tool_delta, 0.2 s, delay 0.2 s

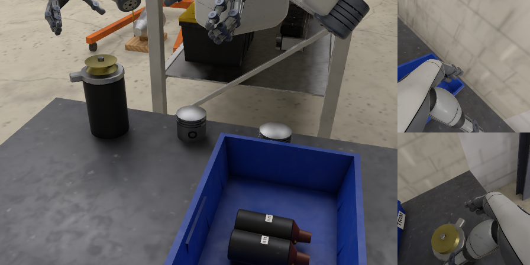R -294 342 1034, 56 59 -58, -77 10 -63, 96, tips 15 -12 123, 21 106 124, 4 106 125, -13 107 122, -28 104 102. L -13 219 687, -71 51 -49, -62 -12 78, 96, tips 15 12 123, 21 -106 124, 4 -106 125, -13 -107 122, -28 -104 102. Camera 627, 0 55 83, 100 0 0

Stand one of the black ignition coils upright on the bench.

L488489505500500500482t500488501i500515501m500512500r500512500l500509505
